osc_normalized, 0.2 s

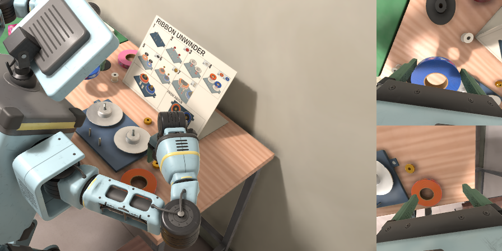R 387 -320 963, 0 0 -100, -1 -100 0, 110. L 528 258 965, 0 0 -100, 37 -93 0, 105. Base. Camera -330 -908 2054, 58 43 -69, 70 -70 15

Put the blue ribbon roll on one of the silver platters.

[0.000, 0.000, 0.000, 0.000, 0.000, 0.000, -1.00, -0.031, -0.284, 0.012, 0.000, 0.000, 0.000, -0.73, 0.000, 0.000, 0.000]
